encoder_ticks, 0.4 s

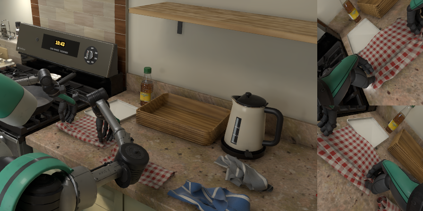R joints 89 12 -69 80 -124 88 -127, 576 56 939, -19 2 -98, 97 17 -18, 11, tips 15 33 124, 21 60 125, 4 60 125, -13 60 122, -28 62 109. L joints 102 60 -86 93 83 -71 24, 584 271 946, -19 -1 -98, -97 18 19, 13, tips 15 -33 125, 21 -61 126, 4 -61 125, -12 -61 122, -28 -62 109. Torso joints 202. Base. Camera -308 -752 1638, 77 48 -42, 54 -84 4
3059,2181,1258,2954,632,3044,603,11,15,33,124,21,60,125,4,60,125,-13,60,122,-28,62,109,3205,2730,1074,3104,2992,1245,2326,13,15,-33,125,21,-61,126,4,-61,125,-12,-61,122,-28,-62,109,202,0,0,2048

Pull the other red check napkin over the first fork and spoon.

3052,2202,1251,3004,604,3030,632,29,15,23,124,21,71,125,4,70,125,-13,71,122,-27,73,109,3198,2761,1079,3146,2971,1280,2343,27,15,-24,125,21,-69,126,4,-70,125,-12,-70,122,-28,-73,109,202,0,0,2048
